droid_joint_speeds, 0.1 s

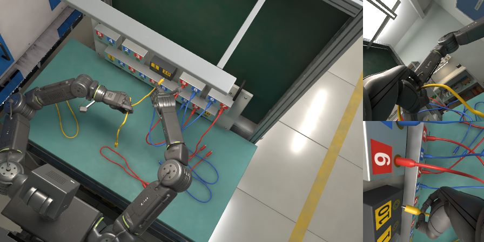R joints 116 18 -126 71 -54 34 -19, 698 -14 257, 60 77 -22, 0 -27 -96, 0, tips 15 30 91, 16 44 92, 6 38 53, -8 36 46, -18 35 42. L joints 68 37 -47 105 112 -43 -26, 494 -14 356, 10 -73 -68, -14 66 -73, 0, tips 15 -38 89, 15 -51 90, 5 -38 53, -9 -36 47, -18 -35 42. Torso joints 656. Base. Camera 16 -312 1710, 38 8 -92, 49 -86 13

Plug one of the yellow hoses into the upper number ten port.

[-0.08, -0.04, 0.07, -0.17, 0.03, 0.08, -0.11, 1.00, 0.000, 0.000, 0.000, 0.000, 0.000, 0.000, 0.000, 0.000, 0.000, 0.000, 0.000, 0.000, 0.000, 0.000, 0.000, 0.00, 0.00, 0.00, 0.00, 0.00, 0.00, 0.00, 1.00, 0.000, 0.000, 0.000, 0.000, 0.000, 0.000, 0.000, 0.000, 0.000, 0.000, 0.000, 0.000, 0.000, 0.000, 0.000, 0.000, 0.000, 0.000, 0.00]
